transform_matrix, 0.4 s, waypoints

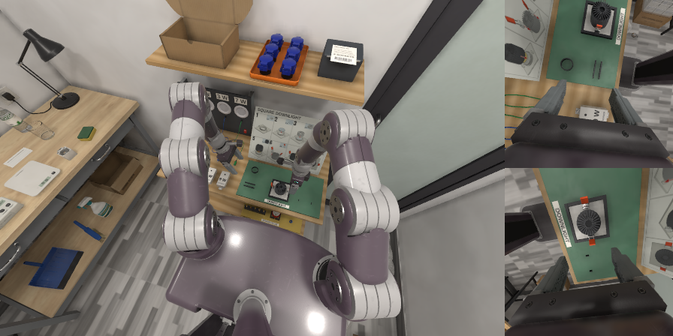R 426 -45 994, 0 0 -100, 100 1 0, 80. L 439 242 999, 0 -46 -89, -100 -1 0, 80. Base. Camera 9 23 1767, 49 16 -86, 31 -95 0
right matrix: -0.008 1.000 -0.004 0.426 1.000 0.008 0.002 -0.045 0.002 -0.004 -1.000 0.994; gripper: 0.080
left matrix: 0.008 -1.000 0.003 0.439 -0.890 -0.008 -0.455 0.242 0.455 0.001 -0.890 0.999; gripper: 0.080
base: 0.000 0.000 0.000

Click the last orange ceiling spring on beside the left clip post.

right matrix: -0.008 1.000 -0.009 0.422 1.000 0.008 -0.006 -0.087 -0.006 -0.009 -1.000 1.008
left matrix: 0.008 -1.000 0.004 0.439 -0.891 -0.008 -0.455 0.242 0.455 0.000 -0.891 0.999; gripper: 0.081
